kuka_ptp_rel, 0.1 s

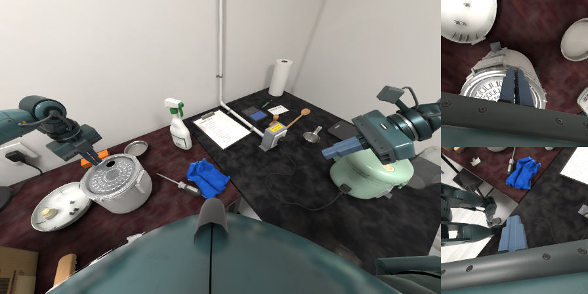R joints 85 97 -82 122 -49 68 -63, 336 -287 295, 11 70 -71, 99 -17 -1, 0. L joints 70 72 -75 96 -97 87 83, 443 422 165, 1 1 -100, 86 -51 0, 4. Torso joints 402. Base. Head -2 47. Camera 109 -3 579, 68 -3 -74, -4 -100 0

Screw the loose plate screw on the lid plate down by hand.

R: GRIP(3.1)
L: PTP_REL {A1 2.02, A2 0.17, A3 -2.55, A4 -0.12, A5 0.75, A6 -0.76, A7 -12.23}
L: GRIP(0.0)
